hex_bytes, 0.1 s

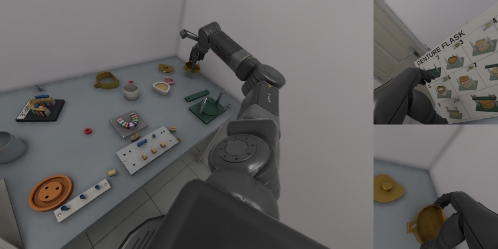R 111 371 745, -1 100 0, -4 -1 100, 84, tips 15 -2 125, 24 97 125, 6 97 125, -10 42 57, -22 41 51. L -433 231 -246, -30 94 17, 81 34 -48, 96, tips 15 12 123, 21 -106 124, 4 -106 125, -13 -107 122, -28 -104 102. Base. Head -60 43. Camera 1201, 16 75 64, 98 -21 0

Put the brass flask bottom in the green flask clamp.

7E27997D57667E274F48A800800800800800800800800800800800800800800800800800800800800800000800800800800800800800800800800800800800800800800800800800800
